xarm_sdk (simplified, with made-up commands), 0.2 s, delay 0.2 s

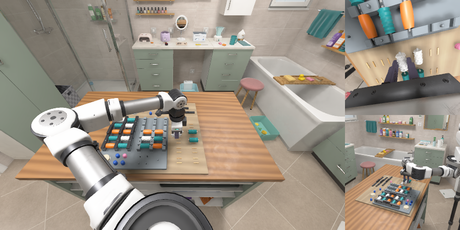R 640 -97 65, -1 -2 -100, 99 -16 0, 24. Base. Camera 251 -13 590, 71 -11 -70, -16 -99 0
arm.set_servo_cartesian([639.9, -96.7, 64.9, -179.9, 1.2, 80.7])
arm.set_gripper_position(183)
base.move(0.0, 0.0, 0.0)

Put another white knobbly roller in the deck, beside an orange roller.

arm.set_servo_cartesian([692.4, -22.6, 109.9, -179.9, 5.7, 80.7])
arm.set_gripper_position(0)
